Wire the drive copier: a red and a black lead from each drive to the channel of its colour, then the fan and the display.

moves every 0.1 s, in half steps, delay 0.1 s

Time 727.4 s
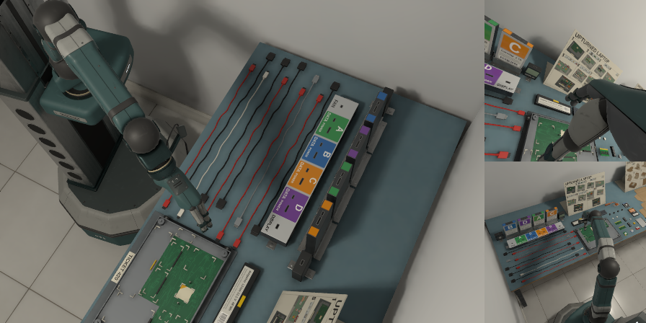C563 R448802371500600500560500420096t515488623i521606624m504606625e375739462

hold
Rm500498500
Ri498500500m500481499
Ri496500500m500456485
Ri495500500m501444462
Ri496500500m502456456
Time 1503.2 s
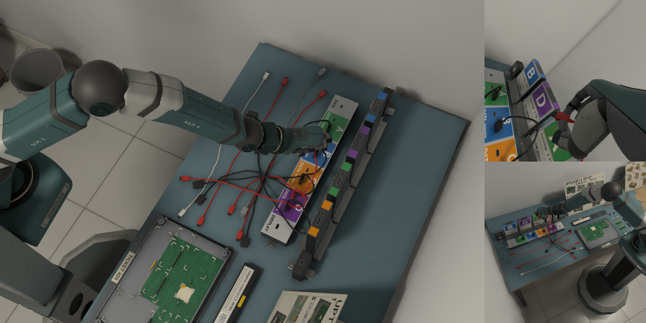C563 R523807409529596498593472525002t518534606i518558608m506545563e421701389

R505498508472476494500
R505498508473476491500
R508498509473476491500
R508496509472476494500
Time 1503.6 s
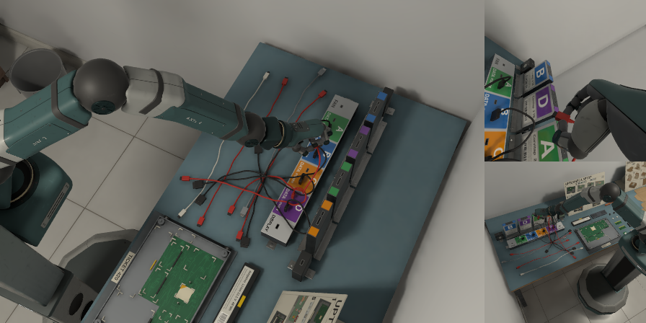C563 R525807410536592483585475546002t518534606i518558608m506545563e422702391

R508494509472478494500
R508496509471478492500
R515498512471476492500
R523498514471476492500
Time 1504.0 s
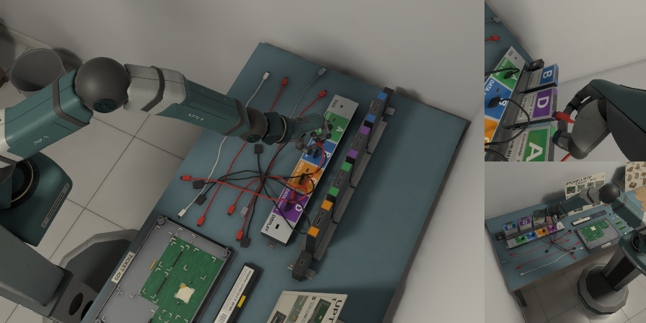C563 R527805411545585472574483565002t518534606i518558608m506545563e422703392

R533502515471478492500
R541502516473478491500
R552506522473478491500t500505498i501493496
R562508527473478491500t500506498
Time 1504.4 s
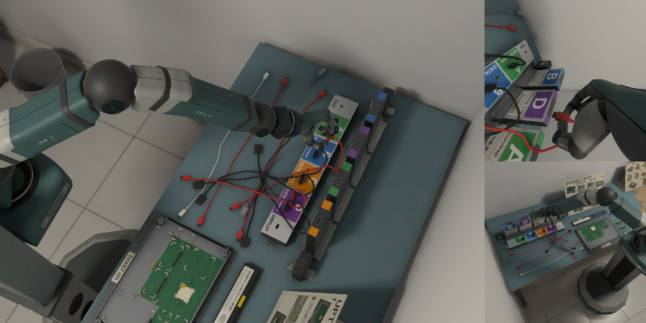C563 R536805414555575463561494579002t518534606i518558608m506545563e425711394

R569510530471478492500t501507497i502492495
R571512530471476492500i502491495
R564518530472478489500t501509496
R553524528475480490500
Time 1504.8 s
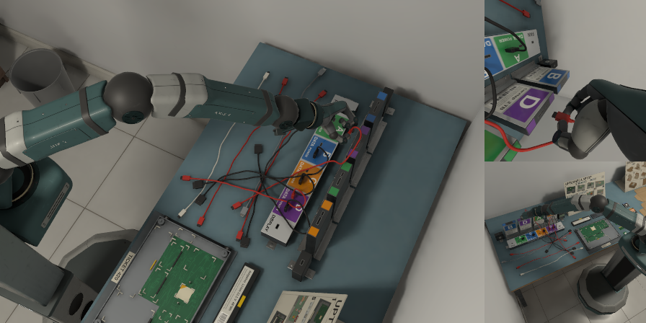C563 R551807420565564459547509588002t518534606i519557608m506545563e430729397

R531534518484486494500
R510540508493494497500
R501528502t501507497i501492496
Rt501504498i501494497
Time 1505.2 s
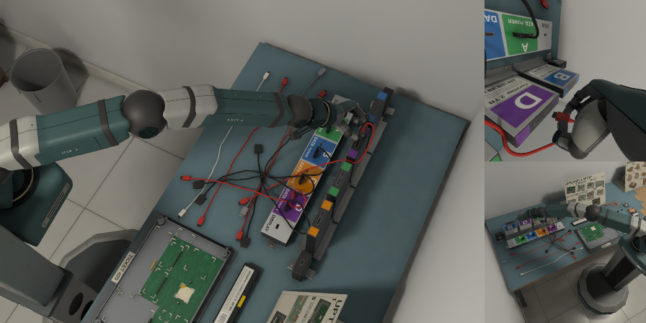C563 R556815423571557458540516590002t518534606i519557608m506545563e431742398

Rt500503499i500495498
hold
hold
Ri501495497
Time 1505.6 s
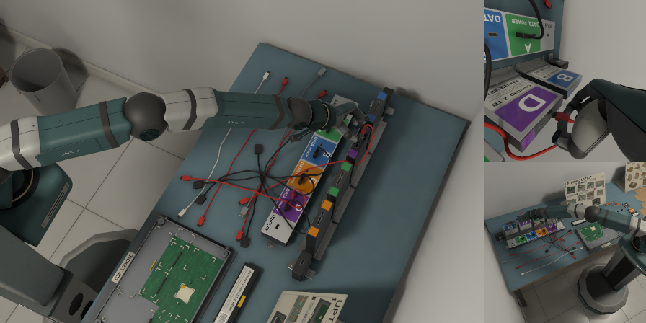C563 R556815423571557458541516590002t518533607i518558608m506545563e431742398

R501498502
hold
hold
hold
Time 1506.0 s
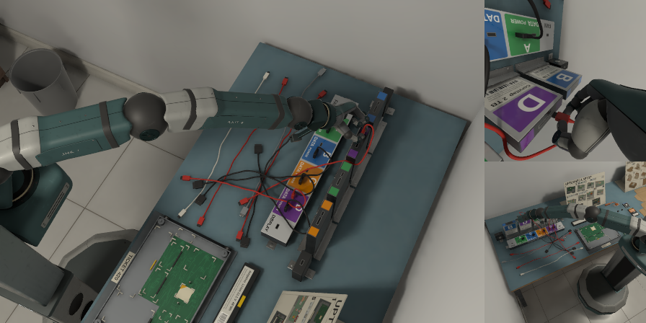C563 R557815423571557458541516590003t518533607i518557608m506545563e431742398

R501502502
R501504502
R498504501
R497502499
R499502498
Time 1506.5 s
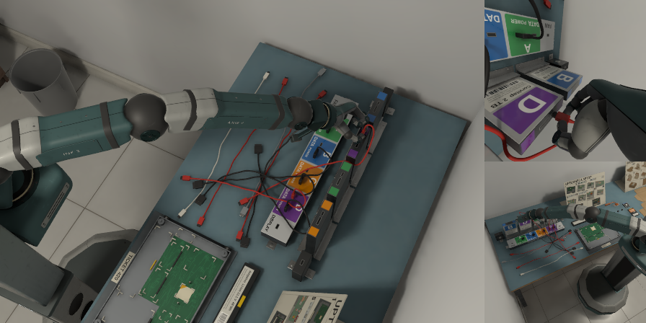C563 R557815423571557458540516590003t518533607i518558608m506545563e431743398

R498502497
hold
R498500497
hold
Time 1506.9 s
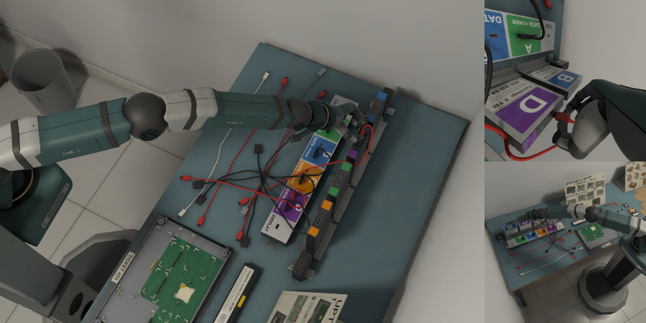C563 R556816423571557458541516590003t518533607i518558608m506545563e431742398

R500500500
R499500503
hold
R500500504
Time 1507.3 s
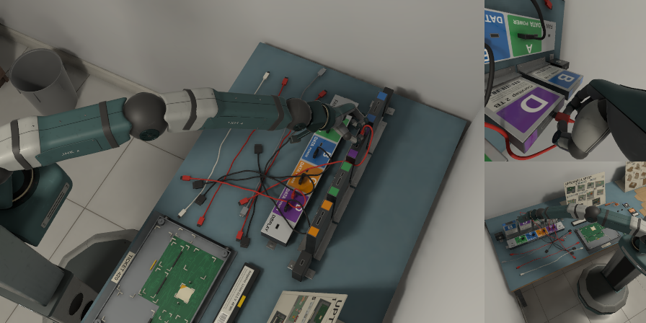C563 R556816423571557458541516590003t518533607i518558608m506545563e431742398

R500500504
R502500503
R502500503
R502500503
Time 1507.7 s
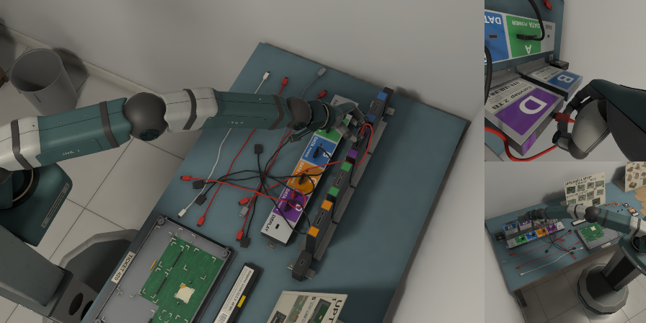C563 R556816423571557458540516590002t518533606i518558608m506545563e431743399

R502500503
hold
hold
hold
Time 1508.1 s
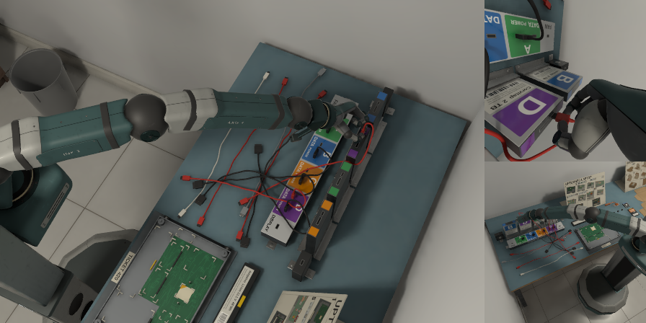C563 R557816424571557458540516590002t517533606i518558608m506545563e431744399

R500500500507504496500
R501500497513508491500
R500502496517508489500
R498502497517508489500t502504498
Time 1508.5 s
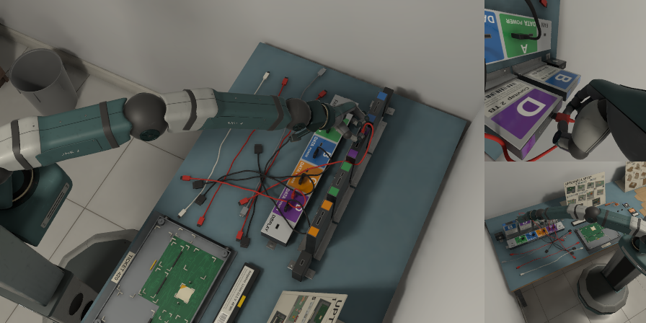C563 R557816423572557459544508589002t517533606i518558608m506545563e431742398

hold
R500502500503502498500t502505498i501494497
Rt501506497i501493496
Rt501507497
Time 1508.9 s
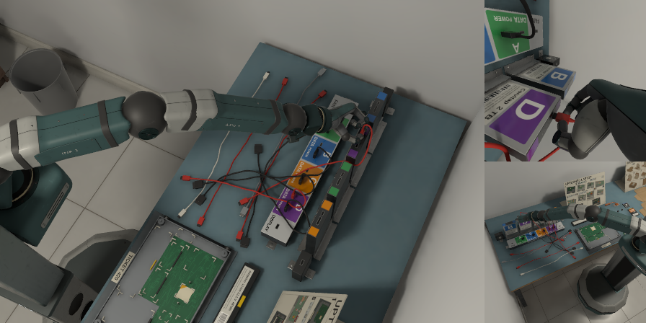C563 R556816423573556461547501588002t518533606i518557608m506545563e431741398

Rt502509496i502491495
R501502497502500499500t502510495i502490494
R501502497503502498500
R500502496503502498500
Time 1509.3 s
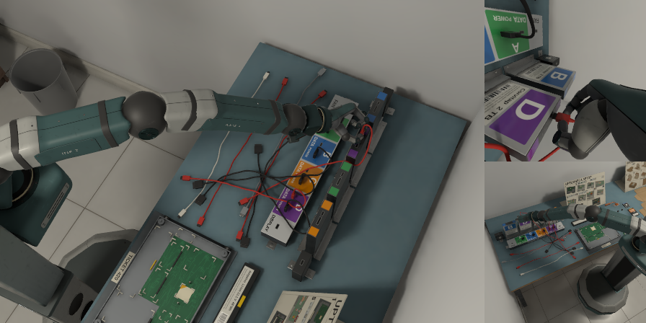C563 R556816423573556461547500588002t518534606i518557608m506545563e431741398

R500502496503502498500
R501504497
R499506498
hold
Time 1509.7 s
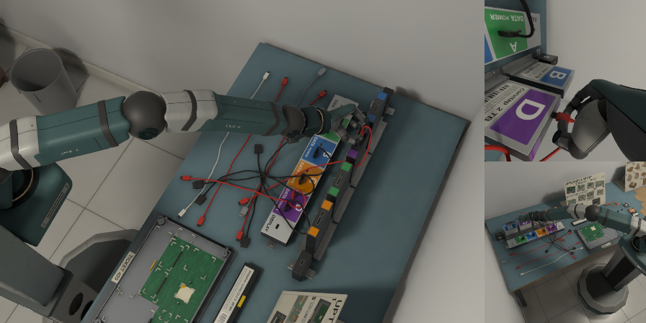C563 R556816423573556461548498588002t518534606i518557608m506545563e431740398

hold
hold
R499506498502502499500t502512495i502488494
R501508497503502498500t502514493i503486492
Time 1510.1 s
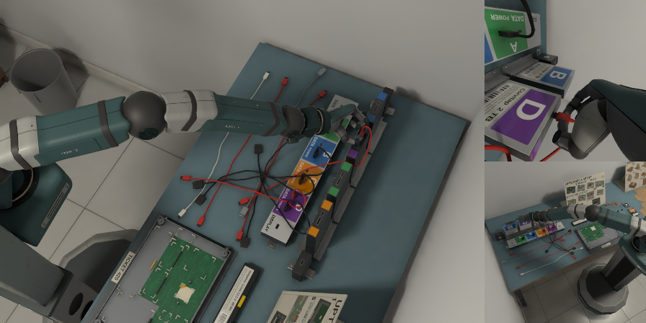C563 R556816423573556461548497588002t518534606i518557608m506545563e432740398

R501510497503502498500
R499510498
R499510498503502501500t503514493
hold
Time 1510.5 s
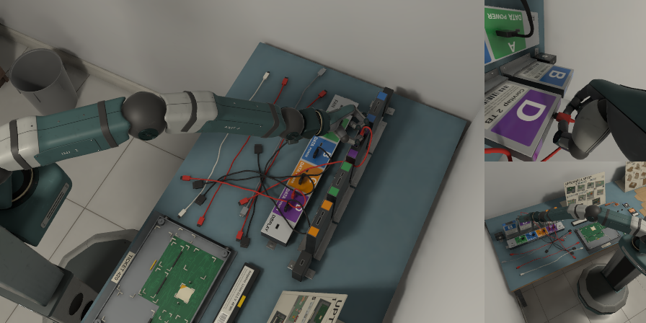C563 R556816423574556462549495587002t517534606i518557608m506545563e432741398

hold
R499512498500500500500i503486491
R498514497502502499500
R498516497503502498500
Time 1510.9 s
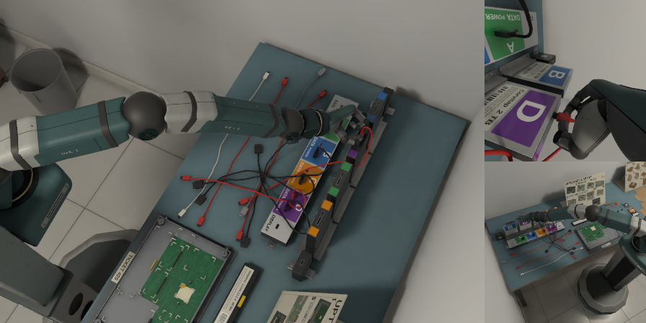C563 R556816422574556462550493587002t517534606i518557608m506545563e432741398

R500516496503502498500i503485491
R498516497
hold
hold
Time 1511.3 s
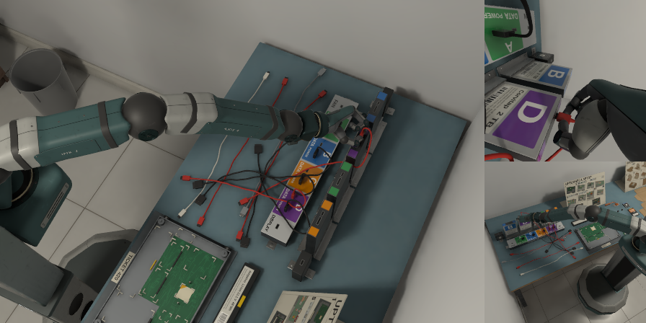C563 R556817422574556463550490586002t517534606i519557608m506545563e432741398

hold
hold
hold
R501512497
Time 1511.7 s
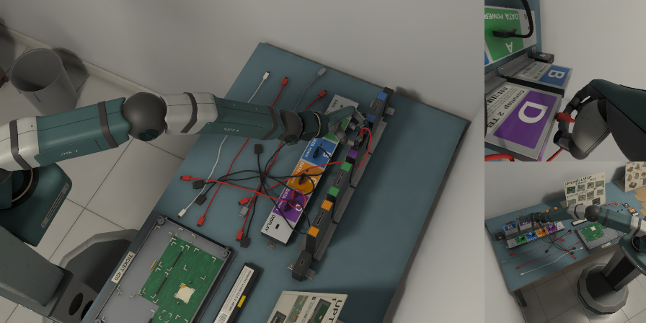C563 R556817422574556463550490586002t517534606i519557608m506545563e432741398

hold
hold
R499508498
R500504500500500500500t504514493i503486491
R500502500t502507497i501493496
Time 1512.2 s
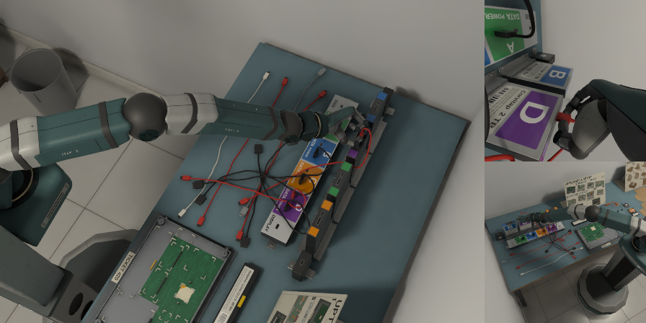C563 R556817422574556463550490586002t517534606i518557608m506545563e432741398

R500500500t500499500i501500500
R498500501t500497500i500502500
R500500500t500495501i500504500
Rt500496500i500504500
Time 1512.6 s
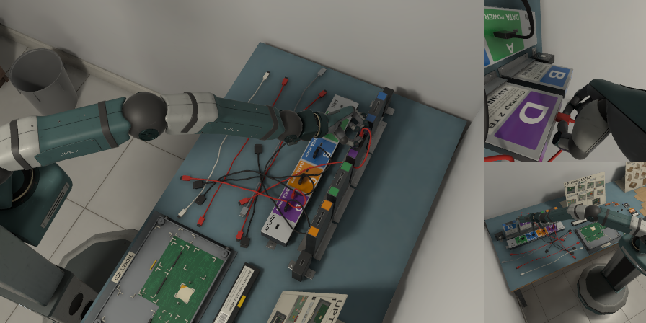C563 R556817422574556463550490586006t517531606i519560608m506545563e432741398

Ri500503500
Rt500500499i499503500m500499505
Rt500501500m500500506
Rm500500506
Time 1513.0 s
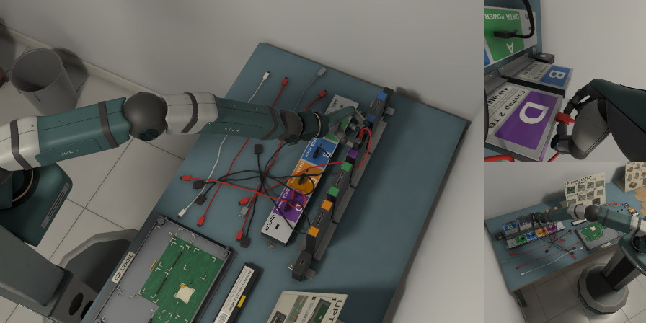C563 R556817422574556463550490586009t517529606i518563608m506544567e432741398

Rm500500506
Rm500499505
Rm500499505
Rm500500503
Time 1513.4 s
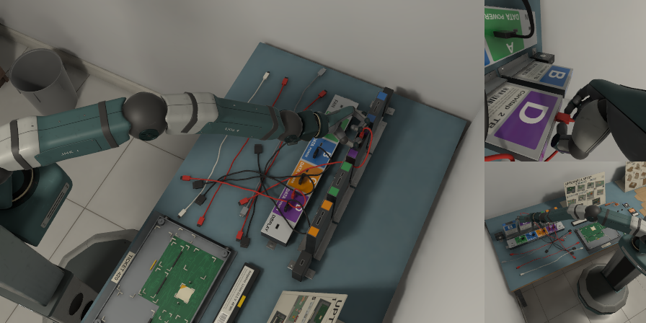C563 R556817422574556463550490586008t517530606i518564608m507543573e432741398

Rt500499500i500501500m500500503
R495492503502500499500t500498500m499501503
R488480508
R480464513500498500500
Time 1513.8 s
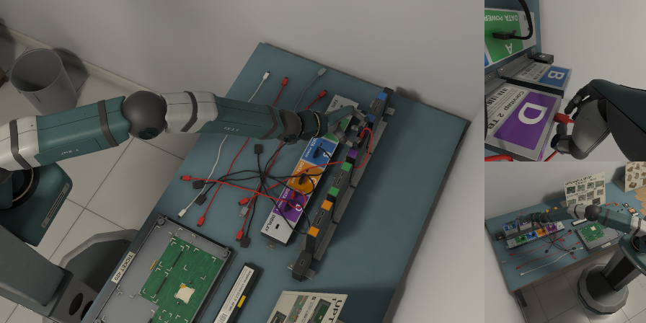C563 R555815423575556464550489586011t517528606i518565608m506544576e431738398

R469452515m500500499
R466446498505502504500
R468452468514510510500
R476466440519518514500
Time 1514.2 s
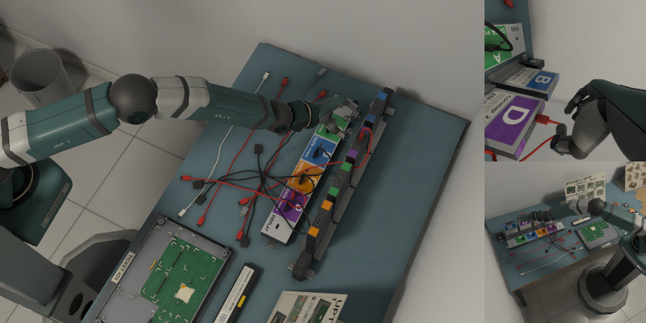C563 R548805422572560465552487584011t517528606i518565608m506544575e429722397

R483482425521522518500
R486492419521524518500
R488496418522524517500
R488498418521526515500
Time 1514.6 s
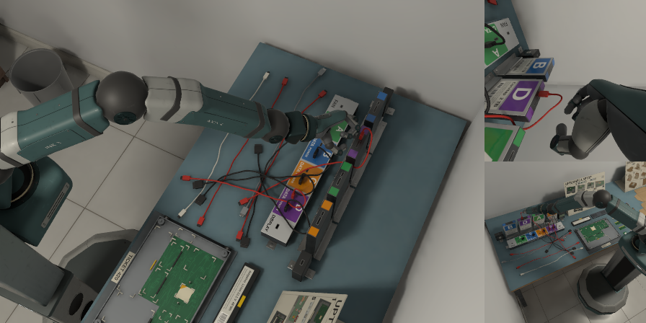C563 R544803406558573464567482572011t517528606i518565608m506544575e427713390

R486496419521526515500
R483496421521526515500
R481496422520526513500
R478496424520526513500
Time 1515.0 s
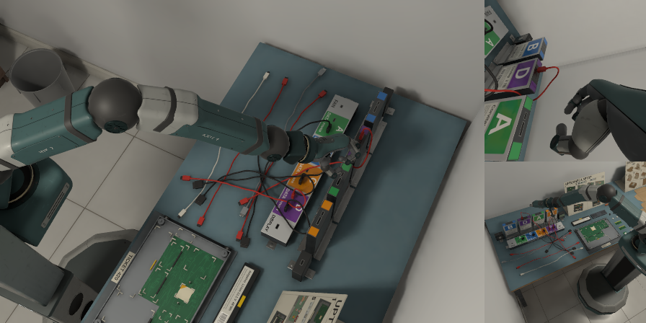C563 R540803390543584467581479554011t517528606i518565608m506544575e426708383

R476494425520526513500
R474494426520526513500
R473494427519528512500
R471494428521528510500
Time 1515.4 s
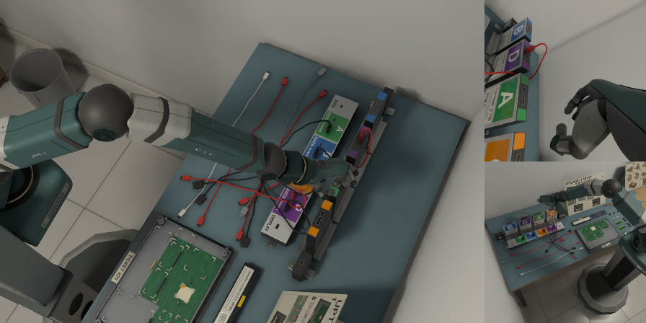C563 R534802375529592473592481534011t517528606i518565608m506544575e424704376

R470494431521528510500
R477496448514520508500
R488498474
R497500495501502502500
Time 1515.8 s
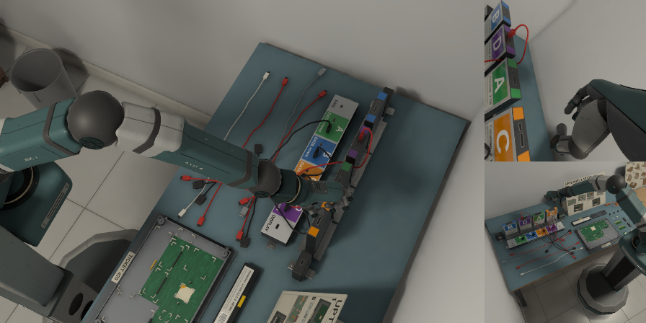C563 R529801365521596479597483518011t517528606i518565608m506544575e422700372

hold
hold
B502500500
B508500499
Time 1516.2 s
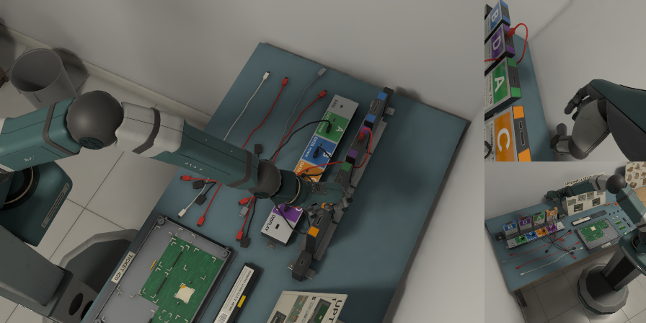C563 R529801365521596480597483518011t517528606i518565608m506544575e422700372

R500500500 B517500498
B527500497
B535500495
B542500494
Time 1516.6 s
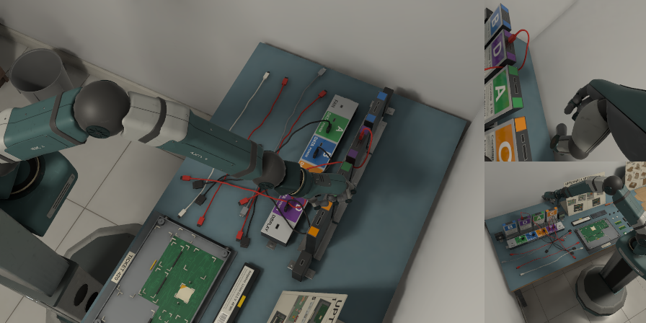C563 R533801373521596479597483517011t517528606i518565608m506544575e426700381

B549500493
B555500493
B561499492
B565499492
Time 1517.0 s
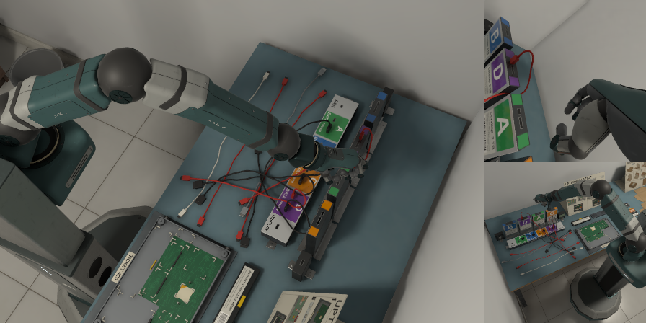C563 R542801390520596479597483515011t517528606i518565608m506544575e435700400

B568499493
B570500494
B571500493
B572499491
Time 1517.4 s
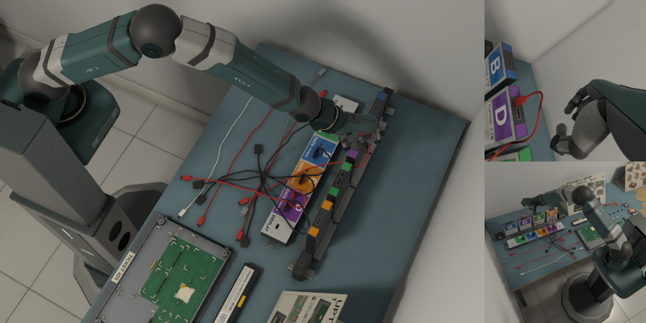C563 R555801413520596478598483513011t517528606i518565608m506544575e448700426

B571499490
B569499493
B565500494
B561500493
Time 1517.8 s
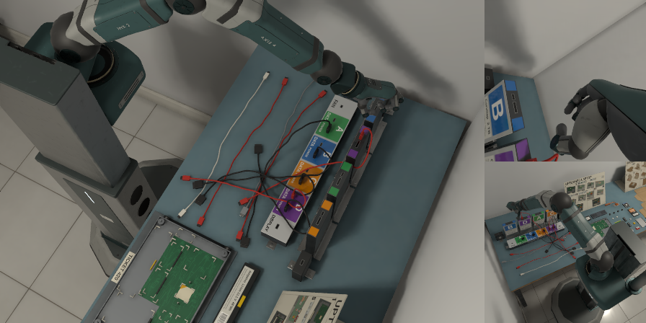C563 R568801435519596478598483511011t517528606i518565608m506544575e461700450

B555500493
B549500493
B543500495
B536500496
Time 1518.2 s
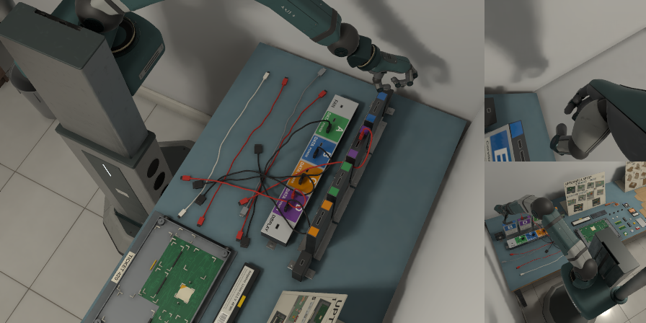C563 R578801451519596478598483509011t517528606i518565608m506544575e471700468

B527500497
B519500497
B510500498
hold
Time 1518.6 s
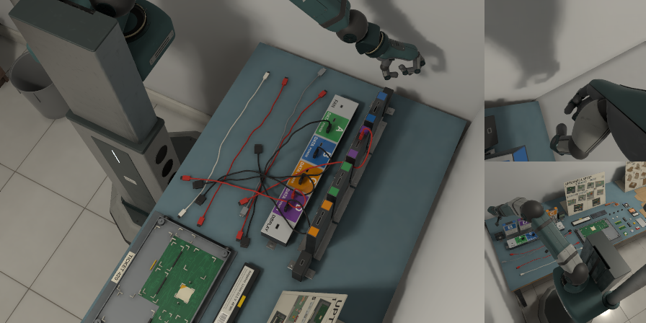C563 R582801457518596477598483508011t517528606i518565608m506544575e476700475

hold
R481496472510512503500 B500500500
R464494447518526506500
R455492436521530507500
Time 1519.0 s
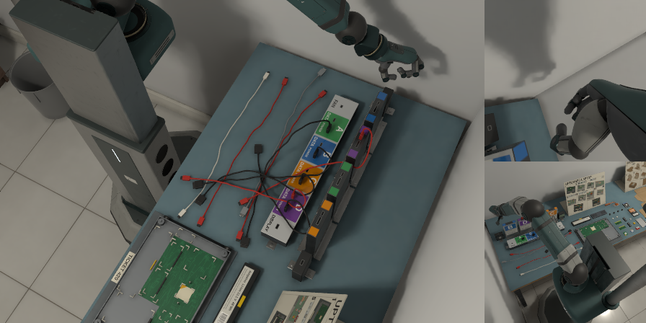C563 R578801452515597482599485498011t517528606i518565608m506544575e474698472

R452492436521530507500
R452490439521532507500
R451492442521532507500
R449496441521532507500
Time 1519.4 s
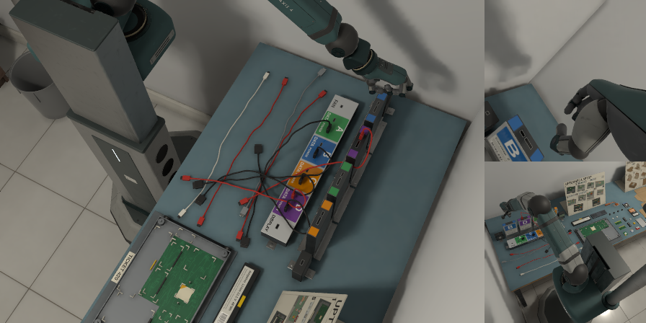C563 R567799440508600495596491473011t517528606i518565608m506544575e469694467

R446502441518532506500
R450518443515528506500
R458534449509522505500
R470544462505512503500
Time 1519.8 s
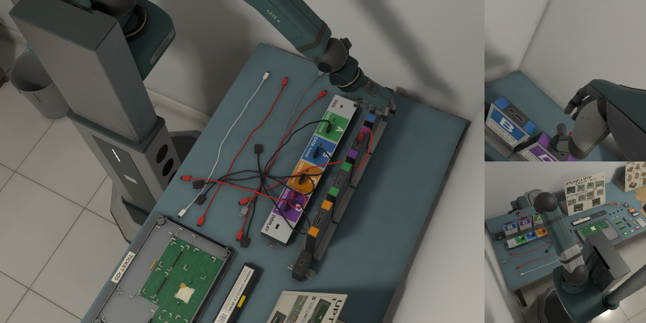C563 R557803429504600505589499454011t517528606i518565608m506544575e466693461

R483542475500504503500
R492526486
R496510495
hold
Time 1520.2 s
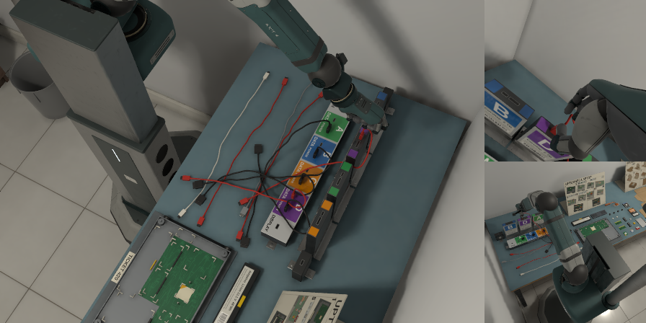C563 R555809425503600505588500452011t517528606i518565608m506544575e468696459

hold
R501530502i500499499
R501556502t500503499i500496498m500500499
R497554492t500501500i500499500
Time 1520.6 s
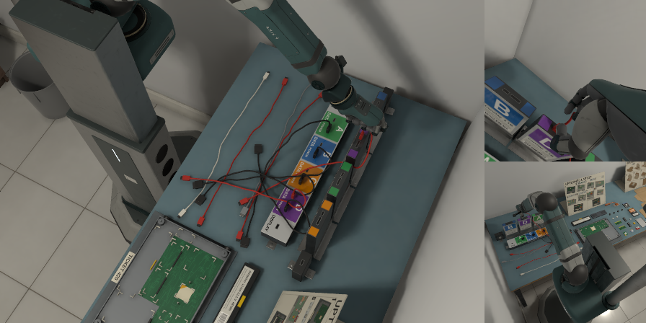C563 R555814425503600505588500452010t517528606i518564607m506544574e470699458

R489536483498500501500t501504499i501496499m500500499
R487522487498500501500t500503501i500496501m500500502
Rt500504500
Ri500496501
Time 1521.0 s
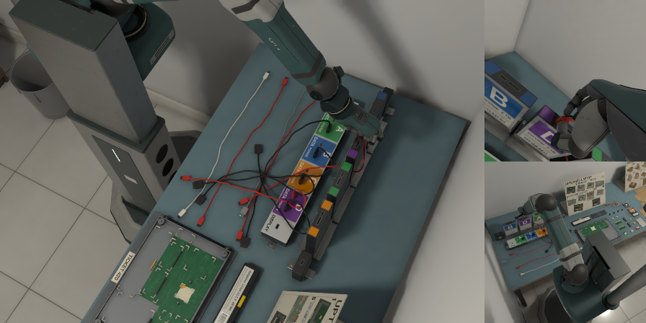C563 R554818423502600504588500452005t517532606i518560608m506544572e471702457

Rt500503500i501495500
Rt500498500i501494500
Ri501494500
Ri500495500
